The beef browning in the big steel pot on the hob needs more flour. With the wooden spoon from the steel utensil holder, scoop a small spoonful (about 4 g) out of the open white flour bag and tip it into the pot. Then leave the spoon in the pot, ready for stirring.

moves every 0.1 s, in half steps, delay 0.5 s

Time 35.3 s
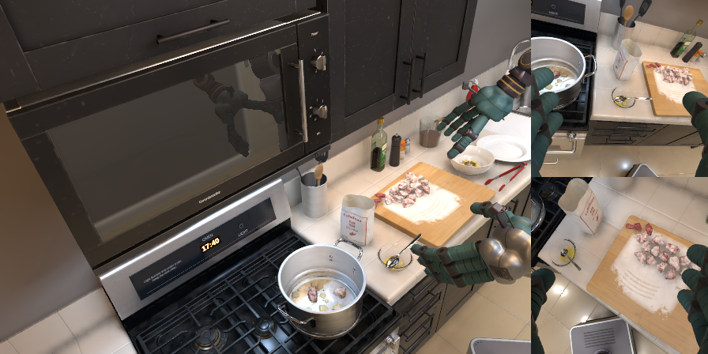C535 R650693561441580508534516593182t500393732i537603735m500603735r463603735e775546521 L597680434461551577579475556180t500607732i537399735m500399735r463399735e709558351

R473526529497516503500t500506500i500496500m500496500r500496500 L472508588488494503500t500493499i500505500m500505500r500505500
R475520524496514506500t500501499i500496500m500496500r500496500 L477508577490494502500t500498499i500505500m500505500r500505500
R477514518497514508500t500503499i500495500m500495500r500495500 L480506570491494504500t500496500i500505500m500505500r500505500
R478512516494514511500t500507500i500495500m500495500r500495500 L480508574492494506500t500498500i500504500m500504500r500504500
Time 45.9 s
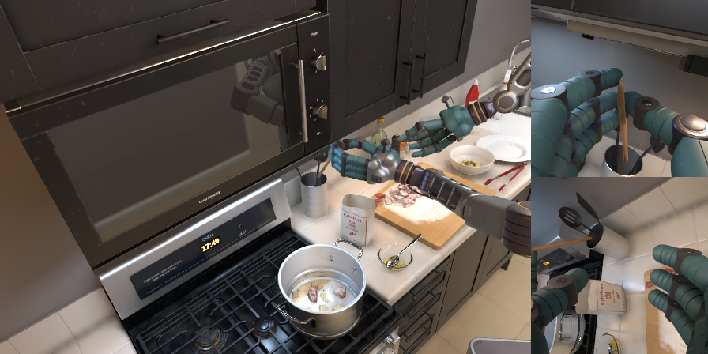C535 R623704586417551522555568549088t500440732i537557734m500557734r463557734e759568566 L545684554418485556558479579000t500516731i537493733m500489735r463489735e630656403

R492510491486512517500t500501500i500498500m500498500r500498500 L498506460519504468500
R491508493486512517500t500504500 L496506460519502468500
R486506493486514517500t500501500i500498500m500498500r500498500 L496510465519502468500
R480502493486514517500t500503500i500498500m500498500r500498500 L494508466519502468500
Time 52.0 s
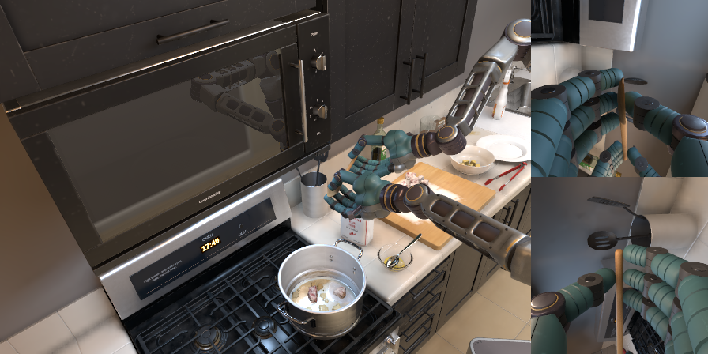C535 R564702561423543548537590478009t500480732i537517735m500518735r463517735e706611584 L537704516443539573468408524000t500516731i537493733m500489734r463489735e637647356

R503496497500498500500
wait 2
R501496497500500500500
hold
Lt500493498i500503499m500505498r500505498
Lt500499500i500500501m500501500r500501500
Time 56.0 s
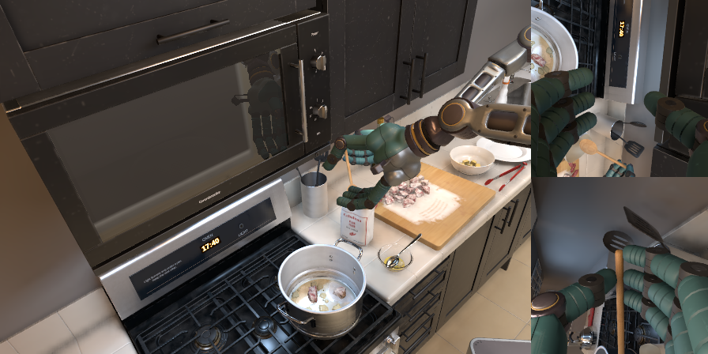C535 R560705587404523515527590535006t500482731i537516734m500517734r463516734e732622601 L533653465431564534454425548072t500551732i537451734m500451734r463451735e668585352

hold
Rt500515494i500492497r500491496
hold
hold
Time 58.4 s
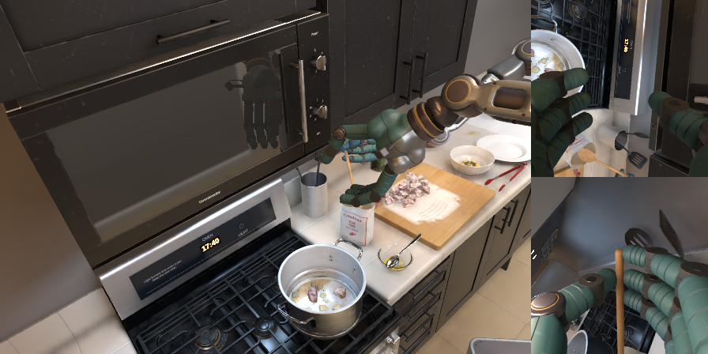C535 R559702583400507505508575565006t500482731i537516734m500517734r463516734e737636606 L533645458430567525451429551083t500557732i537445734m500446734r463445735e671581355

R507502445530498504500
R506506447529498503500
R505510450528498503500
R503514455528498503500
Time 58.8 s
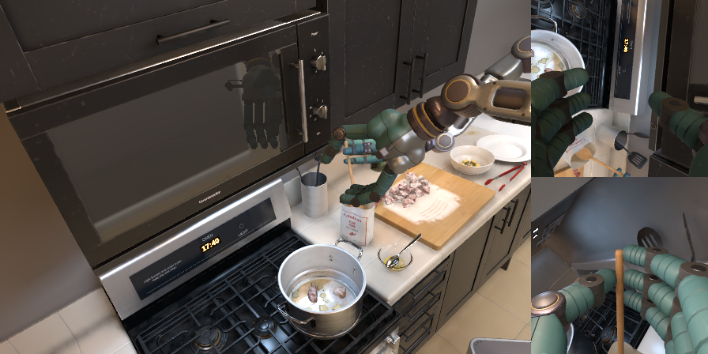C535 R560702574400504505507560580006t500482731i537516734m500517734r463516734e730632604 L532645458430567525451429551083t500557732i537445734m500446734r463445735e671581355

R501518462526498504500
R500522474523500503500
R498524479520500502500
R497530484515498500500
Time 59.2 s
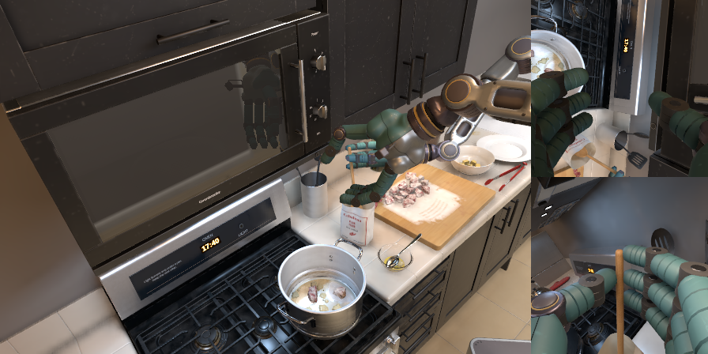C535 R561703563400500505504541591006t500482731i537516734m500517734r463516734e724632601 L533645458430567525451429551083t500557732i537445734m500446734r463445735e671581355

R501538487511498500500
R503540492
R506540493499500498500
R509530496490500498500 L503496497
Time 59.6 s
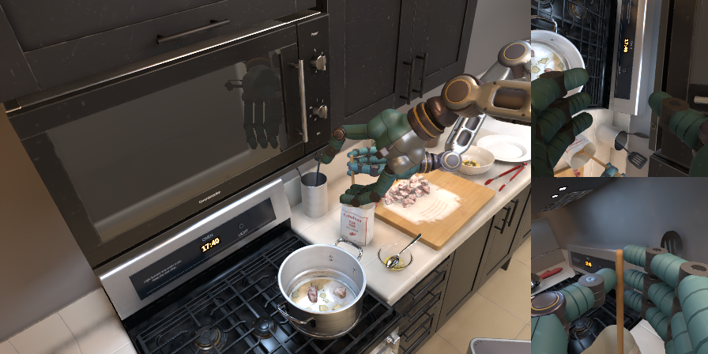C535 R561707556400496504503523597006t500482731i537516734m500517734r463516734e717636600 L533645458430567525451429551083t500557732i537445734m500446734r463445735e671581355

R511518495486500497500
R514508496484500498500
R514502496484500498500
R514502496484500498500
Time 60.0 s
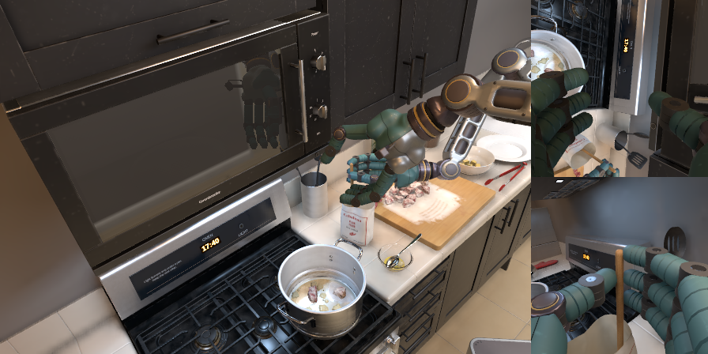C535 R561715554400495503502515599006t500482731i537516734m500517734r463516734e713642599 L533645458430567525451429551083t500557732i537445734m500446734r463445735e671581355

R514500496484500498500
R513496499484500498500
R510490502484500498500
R507482510484500498500
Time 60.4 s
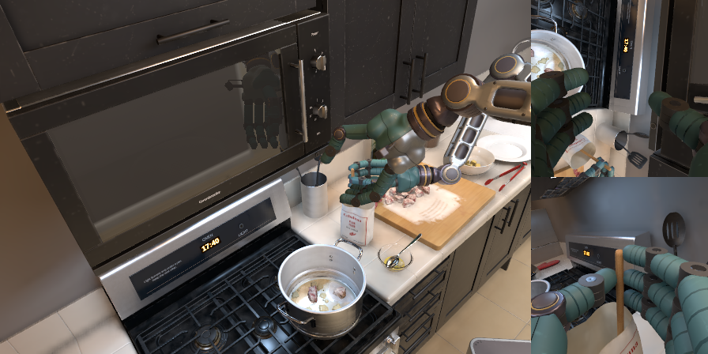C535 R562720553400497503502523597006t500482731i537516734m500517734r463516734e714647600 L533645459430567525451429551083t500557732i537445734m500446734r463445735e671581355

R504476520482500499500
R501468528482500499500
R498464531482498499500
R499468533480498500500 L503496497
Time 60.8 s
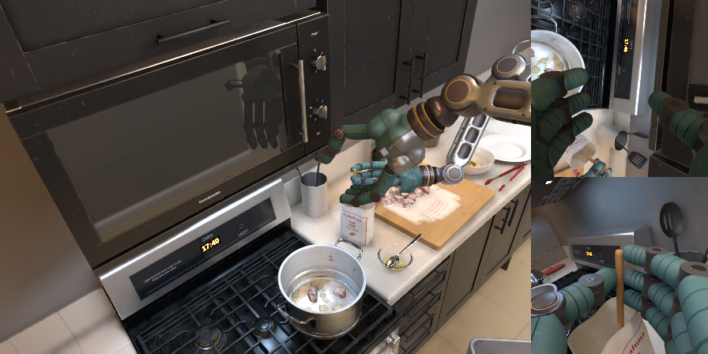C535 R565721554400499504503535594006t500482731i537516734m500517734r463516734e718647602 L533645458430567525451429551083t500557732i537445734m500446734r463445735e671581355

R498472536478500499500
R499478538478500499500
R498484540476500499500
R499494544475500498500
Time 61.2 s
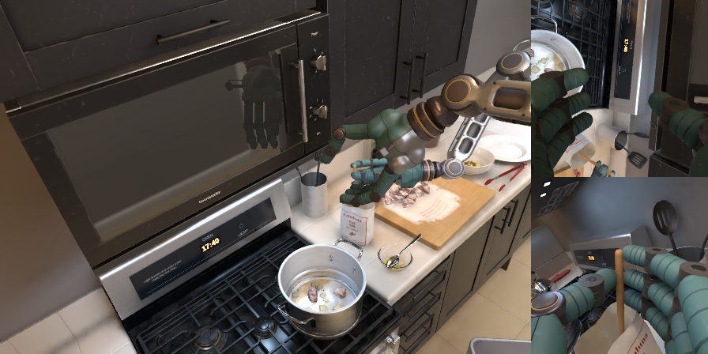C535 R565717558400500504504546589006t500482731i537516734m500517734r463516734e723643604 L533645459430567525451429551083t500557732i537445734m500446734r463445735e671581355

R499498544473500498500e521516508
R498502542473502498500
R499508538471502497500
R500512535471500497500
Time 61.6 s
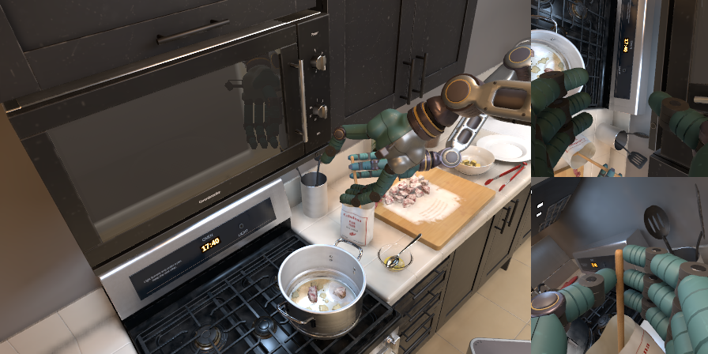C535 R564712565400502503504558582006t500482731i537516734m500517734r463516734e728641605 L533645459430567525451429551083t500557732i537445734m500446734r463445735e671581355

R500514535473500498500
R501520532473500498500
R499520529471500497500
R501522528471502497500
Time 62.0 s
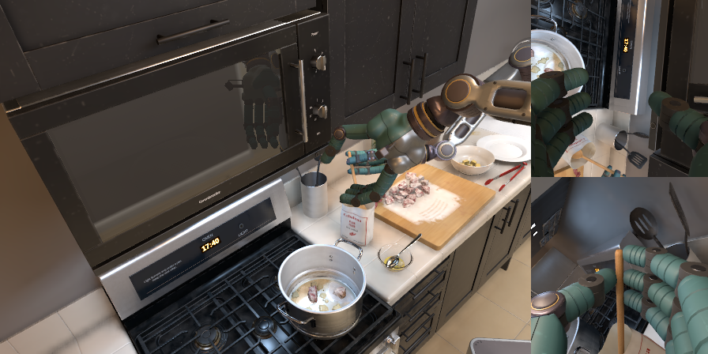C535 R563713574400504503505572569006t500482731i537516734m500517734r463516734e734643607 L533645459430567525451429551083t500557732i537445734m500446734r463445735e671581355

R499520524472502497500
R501520522472500497500
R500518520472500497500
R501518517473500498500
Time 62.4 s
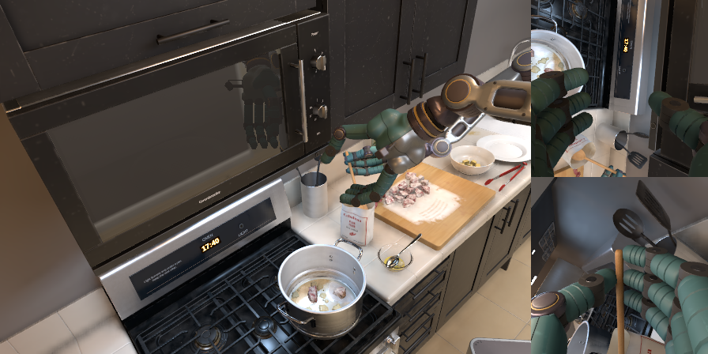C535 R562717582400507501507584553006t500482731i537516734m500517734r463516734e739650609 L533645459430567525451429551083t500557732i537445734m500446734r463445735e671581355

R501516513473500498500
R502514510476502499500
R502510506480502500500
R503508501484500498500
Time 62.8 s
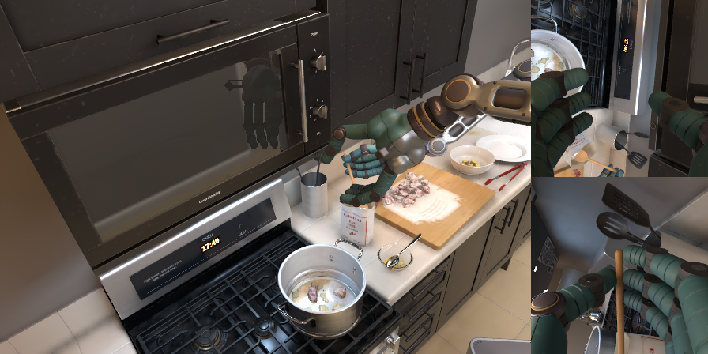C535 R562723588401510499509594532006t500482731i537516734m500517734r463516734e745662611 L533645459430567525451429551083t500557732i537445734m500446734r463445735e671581355

R503502501488500498500
hold
R504498498498502501500
R501496497
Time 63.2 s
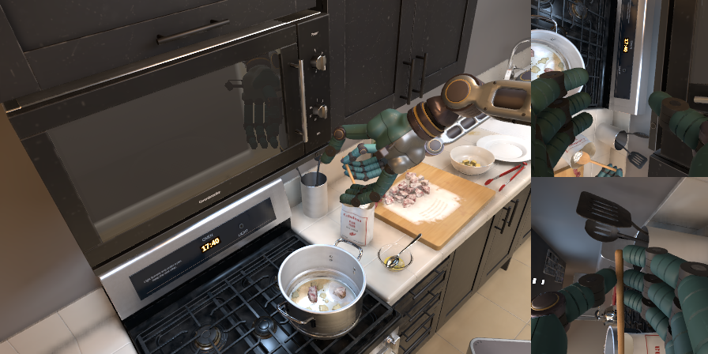C535 R561726591401511498511598517006t500482731i537516734m500517734r463516734e748670611 L533645459430567525451429551083t500557732i537445734m500446734r463445735e671581355

hold
R501494497
hold
hold
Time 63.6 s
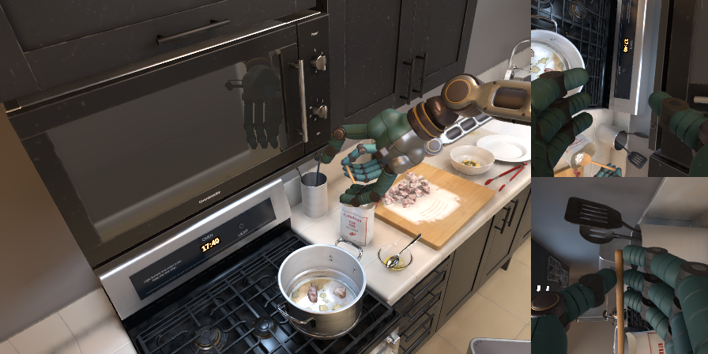C535 R562728592401512497512599508006t500482731i537516734m500517734r463516734e750674611 L533645459430567525451429551083t500557732i537445734m500446734r463445735e671581355

R494486485
R484476472
R473464457
R467460449503500501500e440448493
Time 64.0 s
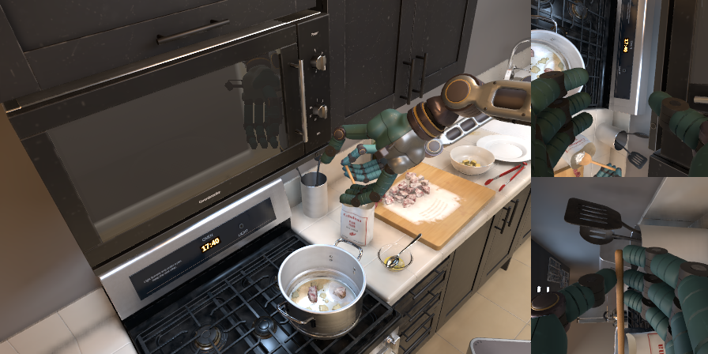C535 R561728592401512498512599508006t500482731i537516734m500517734r463516734e749674611 L533645459430567525451429551083t500557732i537445734m500446734r463445735e671581355

R461452439
R454448428504500500500
R451448421502502499500
R449454415502504499500
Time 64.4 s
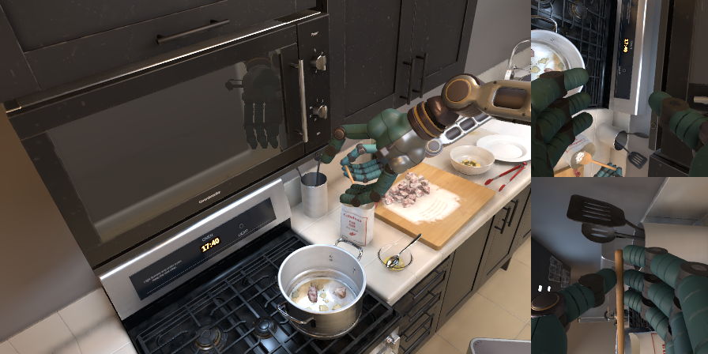C535 R559726588401512497511599508006t500482731i537516734m500517734r463516734e745670610 L533645459430567525451429551083t500557732i537445734m500446734r463445735e671581355

R450466408502506499500e404448465
R450476404502506499500e399460458
R451488401502508499500e397476453
R454496402500510500500
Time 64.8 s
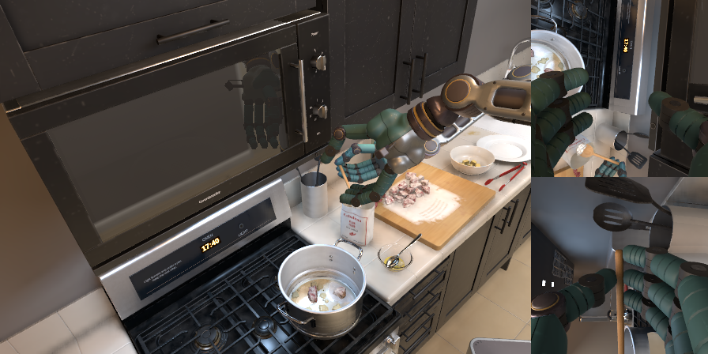C535 R552718578401510497510599510006t500482731i537516734m500517734r463516734e735661609 L533645459430567525451429551083t500557732i537445734m500446734r463445735e671581355

R455502400499510498500
R455504400502510499500
R454498398508508499500
R457500399513506499500
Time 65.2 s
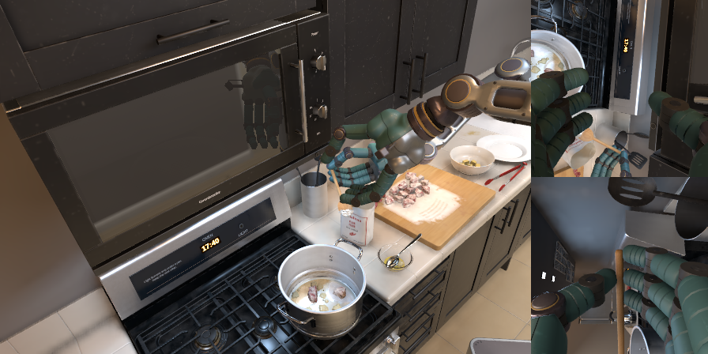C535 R541712560401510501510599511006t500482731i537516734m500517734r463516734e717651602 L533645458430567525451429551083t500557732i537445734m500446734r463445735e671581355

R457492405522504499500e409492426
R462490412530502498500e418486426
R471484428536498498500e431478431 L504496498
R481486441536496498500
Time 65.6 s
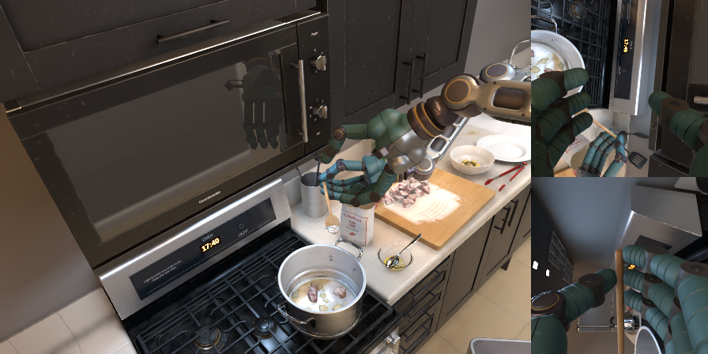C535 R530713539401510508511599511006t500482731i537516734m500517734r463516734e694652589 L533645459430567525451429551083t500557732i537445734m500446734r463445735e671581355

R488482453537494499500
R492482456537494499500
R494482450537494499500
R496480445537494499500
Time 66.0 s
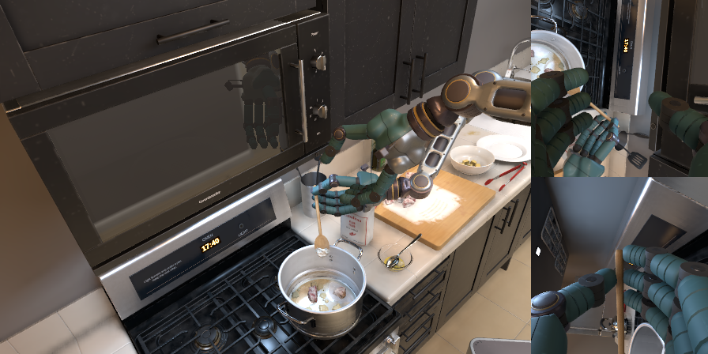C535 R522712523401508512511596525006t500482731i537516734m500517734r463516734e681651579 L532645458430567525451429551083t500557732i537445734m500446734r463445735e671581355

R496478441537496499500
R498476440537496499500
R498474435536496502500
R500474435536496502500
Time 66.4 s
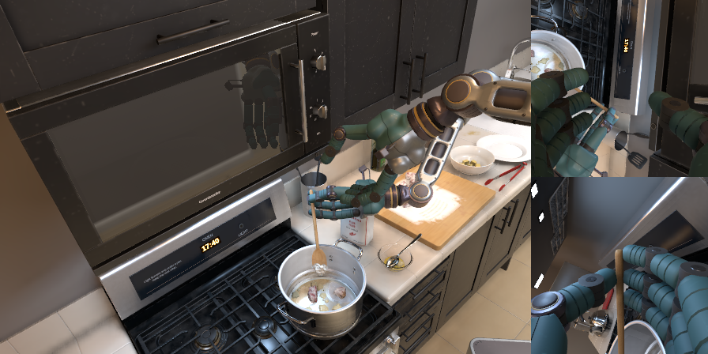C535 R518710512401505511510586550006t500482731i537516734m500517734r463516734e673645569 L533645458430567525451429551083t500557732i537445734m500446734r463445735e671581355

R503476431536496502500 L504496498
R504474429537496504500
R507478425537494504500
R507482425537494504500
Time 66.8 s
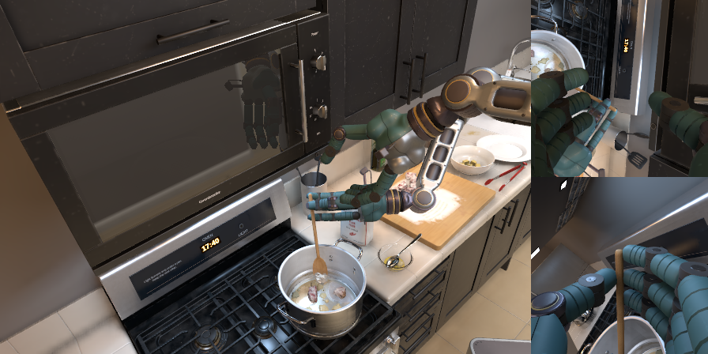C535 R517707500400503508507569572006t500482731i537516734m500517734r463516734e667639560 L532645458430567525451429551083t500557732i537445734m500446734r463445735e671581355

R508488423537496504500
R510492422537496504500
R511498419537496504500
R510502422537496504500
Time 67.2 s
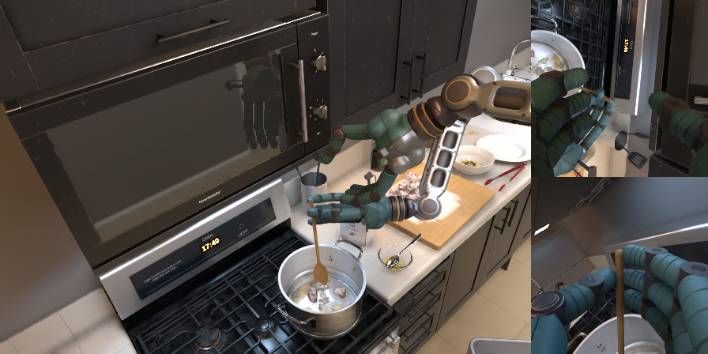C535 R517701485400497504503545589006t500482731i537516734m500517734r463516734e660633547 L533645458430567525451429551083t500557732i537445734m500446734r463445735e671581355

R511510419537496504500
R511512419537496504500
R516522415534494503500
R519530412532494504500
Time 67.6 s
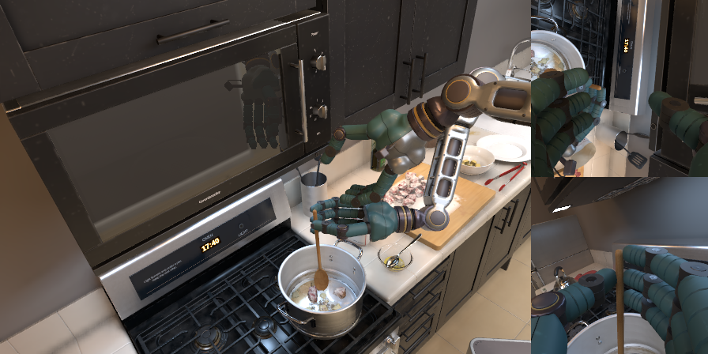C535 R518700471400494500499523597006t500482731i537516734m500517734r463516734e657631538 L533645458430567525451429551083t500557732i537445734m500446734r463445735e671581355

R522536414528494503500
R521540417520496502500
R521536428513496501500
R522532434509496501500
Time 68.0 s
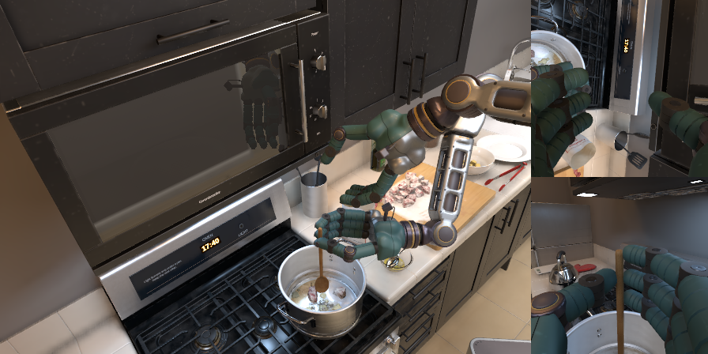C535 R520702454400492495496497600006t500482731i537516734m500517734r463516734e652631524 L532645458430567525451429551083t500557732i537445734m500446734r463445735e671581355

R518526446507496501500
R518522455506496499500e492522460
R514518466504496500500
R511512474
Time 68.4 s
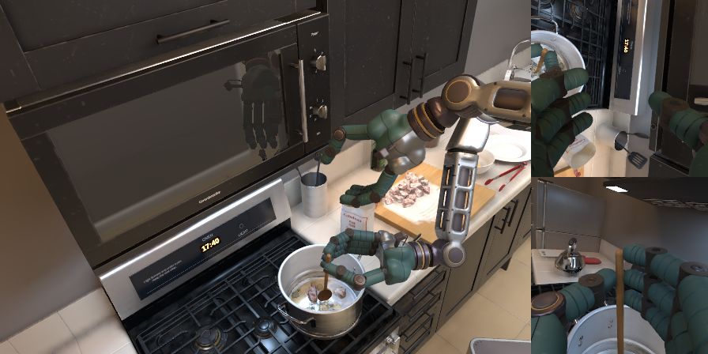C535 R523710437401490490492477597006t500482731i537516734m500517734r463516734e648635511 L532645458430567525451429551083t500557732i537445734m500446734r463445735e671581355

R507506486502498499500
hold
hold
hold
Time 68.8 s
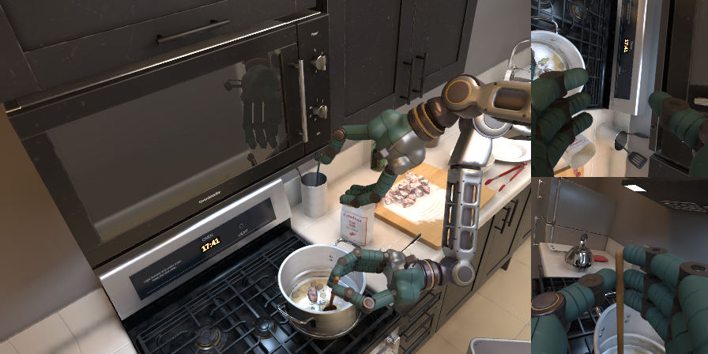C535 R527716424401490487490471595006t500482731i537516734m500517734r463516734e645640502 L532645458430567525451429551083t500557732i537445734m500446734r463445735e671581355

hold
hold
R503496507
R504496509
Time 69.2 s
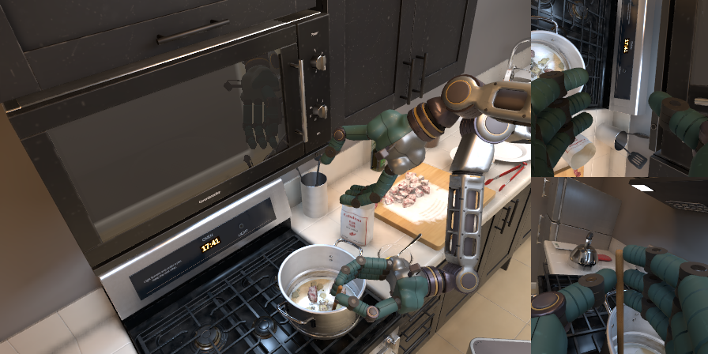C535 R528719420402490485489469595006t500482731i537516734m500517734r463516734e645642499 L532645458430567526451429551083t500557732i537445734m500446734r463445735e671581355

R503496507501500502500
hold
hold
hold
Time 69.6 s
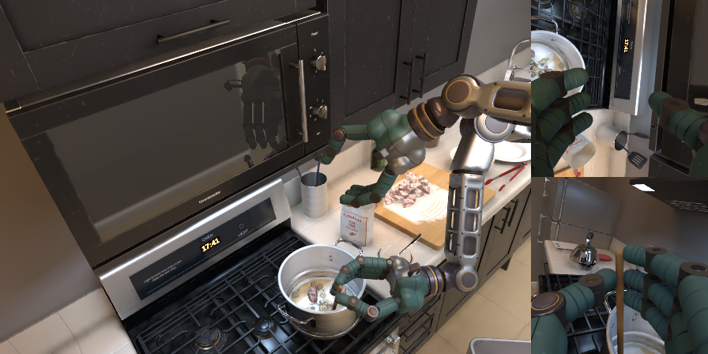C535 R528719421402491485489469595006t500482731i537516734m500517734r463516734e645641499 L532645458430567526451429551083t500557732i537445734m500446734r463445735e671581355

R503500497
R504506494503502501500
R504510489
R505510491503502501500
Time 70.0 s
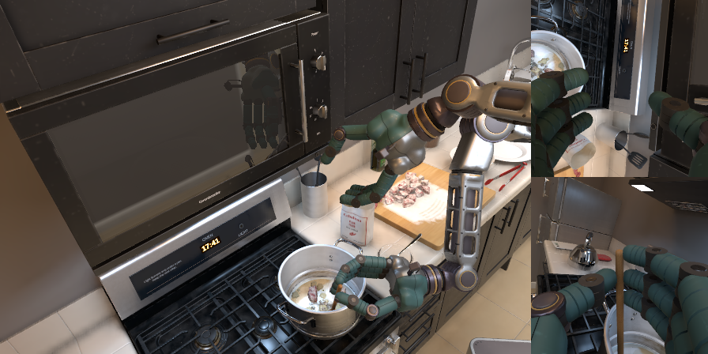C535 R528719421402490485489469594006t500482731i537516734m500517734r463516734e645642499 L532645458430567526451429551083t500557732i537445734m500446734r463445735e671581355

R506508493503500501500
R505504496503500501500
hold
hold
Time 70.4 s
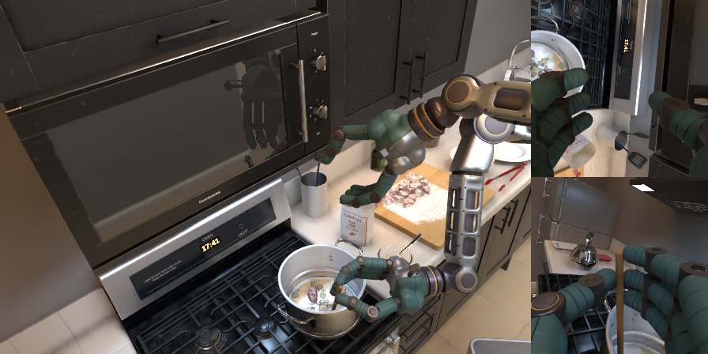C535 R528720421402490485489468594006t500482731i537516734m500517734r463516734e645643498 L533645458430567526451429551083t500557732i537445734m500446734r463445735e671581355

hold
hold
hold
R504496498
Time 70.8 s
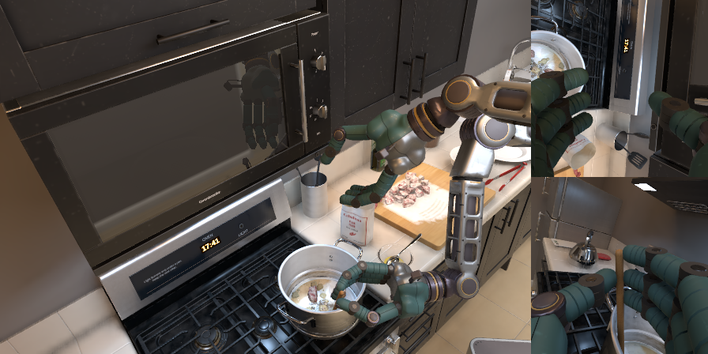C535 R528722419402490486490466594006t500482731i537516734m500517734r463516734e644645496 L532645458430567526451429551083t500557732i537445734m500446734r463445735e671581355

hold
R504496498
hold
hold
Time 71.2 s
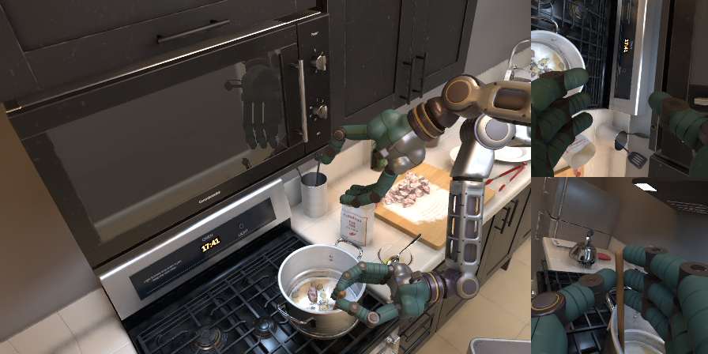C535 R528722419402490486490466594006t500482731i537516734m500517734r463516734e644645496 L532645458430567526451429551083t500557732i537445734m500446734r463445735e671581355

hold
hold
Rt500507497i500496498m500495498r500495498
Rt500499500i500499500m500499500r500499500
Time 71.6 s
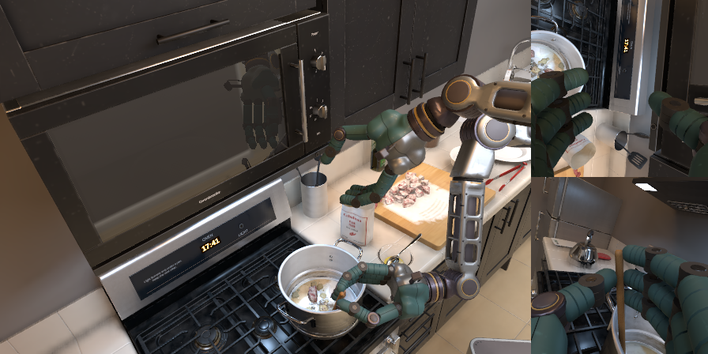C535 R528722418402490486490466593006t500482731i537516734m500517734r463517734e644645496 L532645458430567526451429551083t500557732i537445734m500446734r463445735e671581355

Ri500501500m500501500r500501500
Rt500499500i500502500m500502500r500501500
Rt500499500i500503500m500502500r500502500
Rt500498500i500503500m500503500r500502500
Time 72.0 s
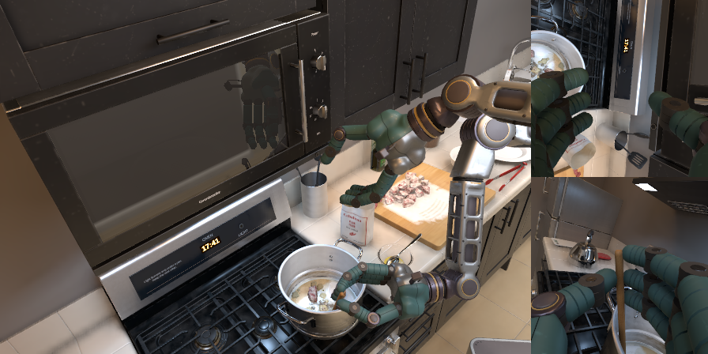C535 R528722418402490486490466593006t500482731i537516734m500517734r463517734e644645496 L532645458430567526451429551083t500557732i537445734m500446734r463445735e671581355

Rt500491500i500508500m500508500r500509500
Ri500508500m500507500r500507500
Rr500504500
hold
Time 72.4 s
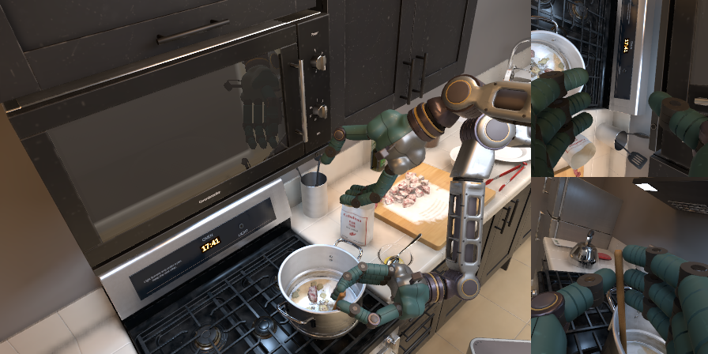C535 R528722418402490486490466594010t500480731i537517734m500518734r463519734e644645495 L532645458430567526451429551083t500557732i537445734m500446734r463445735e671581355

R510496502t500496500i500503500m500503500r500503500
R524496505
R542496506t500495500i500505500m500505500r500504500
R558496508r500503500
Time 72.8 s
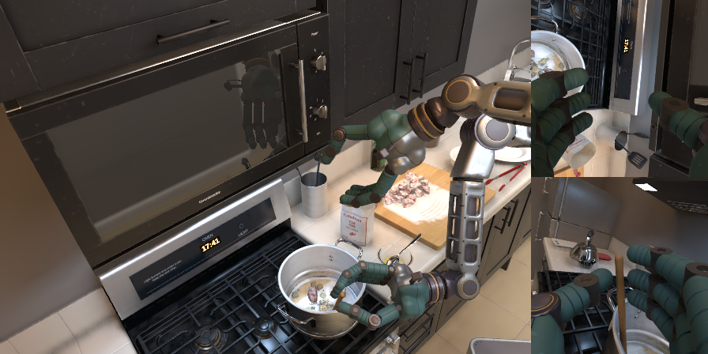C535 R528722418402490486490466594024t500473732i537525734m500526734r463526734e644645496 L532645458430567526451429551083t500557732i537445734m500446734r463445735e671581355

R570492507t500495500i500505500m500505500r500505500
R581488507m500503500
R587482504t500495500i500504500m500504500r500505500
R586476502r500503500
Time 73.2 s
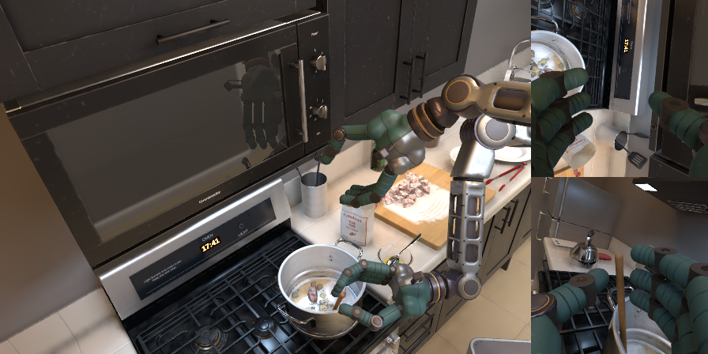C535 R530722418402490486490466594030t500469732i537528734m500528734r463529734e644645496 L532645458430567526451429551083t500557732i537445734m500446734r463445735e671581355

R579472501t500495500i500505500m500505500r500504500
R570472501
R562476502t500495500i500505500m500505500r500505500
R553480501
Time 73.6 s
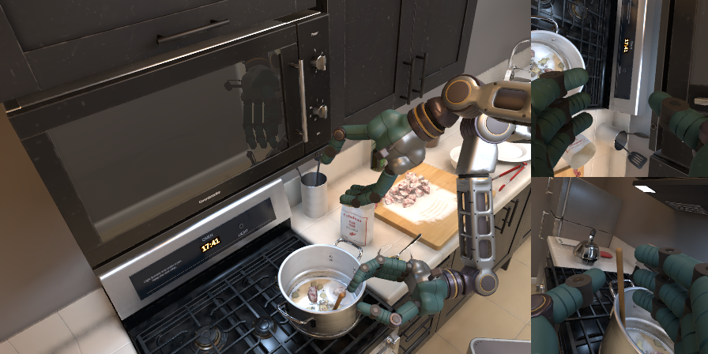C535 R546721420402491485489466593041t500464732i537534734m500534735r463534735e645640499 L532645458430567526451429551083t500557732i537445734m500446734r463445735e671581355

R544482501t500495500i500504500m500504500r500505500
R537484499m500503500r500503500
R527488502
hold
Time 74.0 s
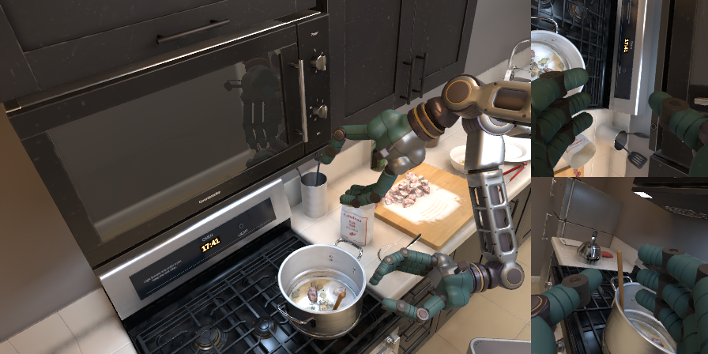C535 R561716419402491485489466593051t500459732i537539734m500539735r463538735e646635500 L533645458430567526451429551083t500557732i537445734m500446734r463445735e671581355

hold
L503496503
hold
hold
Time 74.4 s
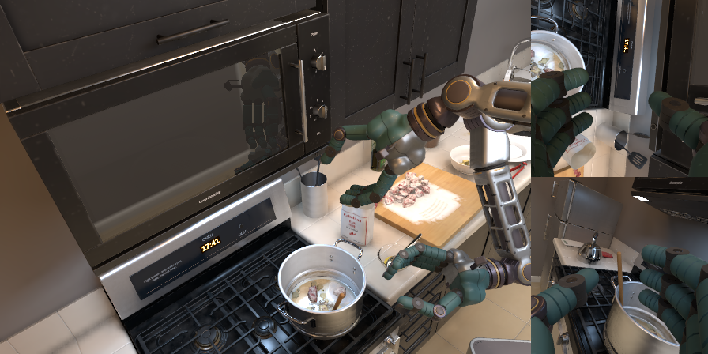C535 R568714419402491486490466593060t500454732i537543734m500543735r463543735e647634500 L532645458430567526451429551083t500557732i537445734m500446734r463445735e671581355

hold
hold
hold
hold
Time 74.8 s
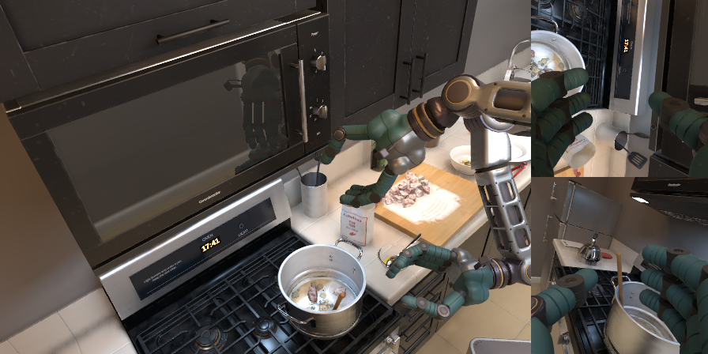C535 R570714419402490486490466594062t500453732i537543734m500544735r463544735e647634500 L532645458430567526451429551083t500557732i537445734m500446734r463445735e671581355

hold
hold
hold
hold
